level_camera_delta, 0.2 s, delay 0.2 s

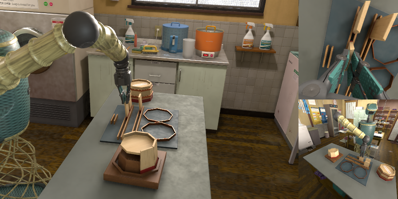R -98 603 1357, 12 99 -1, 99 -12 -11, 8. Camera 724, 2 40 91, 100 -4 0

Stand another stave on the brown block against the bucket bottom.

R500475499501501499492
